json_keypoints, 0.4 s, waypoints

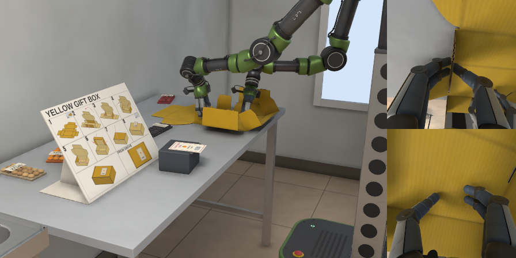R 473 -4 23, 19 -2 -98, 35 -93 8, 46, tips 0 -32 146, 12 31 147, -12 31 147. L 608 128 48, -17 0 -98, 0 -100 0, 0, tips 0 7 144, 12 -7 146, -12 -7 146. Base. Camera -236 1911 632, 43 -85 -31, -89 -45 0
{"right": {"points": [450.5, -1.7, 141.0, 461.8, 26.8, 20.4, 484.5, -34.7, 25.9], "thumb": [0.0, -31.9, 145.8], "index": [11.5, 30.6, 146.5], "middle": [-11.5, 31.2, 146.9]}, "left": {"points": [629.1, 128.1, 166.1, 608.2, 118.3, 48.0, 608.2, 138.3, 48.0], "thumb": [0.0, 7.4, 144.4], "index": [11.5, -7.2, 145.9], "middle": [-11.5, -7.3, 146.4]}, "base": [0.0, 0.0, 0.000]}

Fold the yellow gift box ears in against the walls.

{"right": {"points": [448.3, 1.4, 127.7, 457.6, 33.4, 5.5, 485.3, -42.5, 14.8], "thumb": [0.0, -47.3, 148.1], "index": [11.5, 30.6, 147.2], "middle": [-11.5, 31.4, 147.0]}, "left": {"points": [607.8, 127.8, 170.9, 599.0, 117.8, 51.3, 599.0, 138.2, 51.3], "thumb": [0.0, -7.5, 136.3], "index": [11.5, 4.4, 140.6], "middle": [-11.5, 6.7, 140.7]}, "base": [0.0, -0.1, 0.000]}
